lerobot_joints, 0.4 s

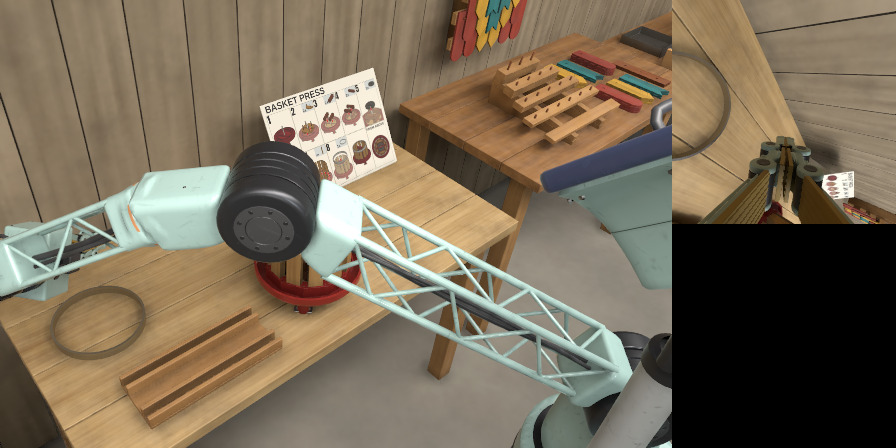R joints -45 57 63 -59 78 27, 923 488 234, 54 -64 -55, 35 -42 84, 0. Torso joints 23. Base. Camera -66 764 1096, 55 -53 -64, -66 -75 6
{"j1.pos": -44.8, "j2.pos": 56.8, "j3.pos": 62.5, "j4.pos": -58.6, "j5.pos": 77.9, "j6.pos": 27.2, "grip.pos": 0, "t1.pos": 23.1, "forward.pos": 0.0, "left.pos": 0.0, "turn_left.pos": 0.0}

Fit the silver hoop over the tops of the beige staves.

{"j1.pos": -37.5, "j2.pos": 55.7, "j3.pos": 59.1, "j4.pos": -37.0, "j5.pos": 68.2, "j6.pos": 12.3, "grip.pos": 15, "t1.pos": 23.2, "forward.pos": 0.0, "left.pos": 0.0, "turn_left.pos": 0.0}
